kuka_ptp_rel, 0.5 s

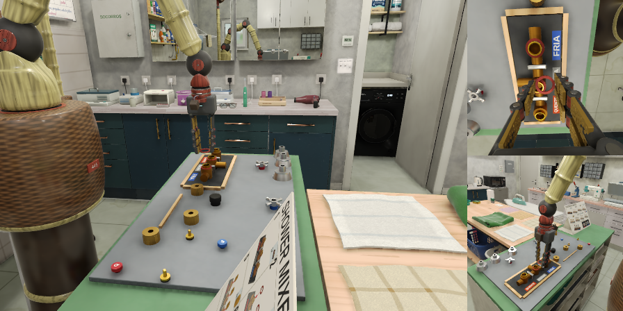R joints -16 26 31 100 7 23 -81, 527 160 991, 0 5 -100, -100 -1 0, 36. Torso joints 411. Base. Camera 778 -817 1307, -14 93 -33, 99 14 -2

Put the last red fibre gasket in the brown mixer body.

PTP_REL {A1 -7.06, A2 4.86, A3 -1.47, A4 -6.34, A5 2.74, A6 2.09, A7 4.71}
GRIP(33.0)
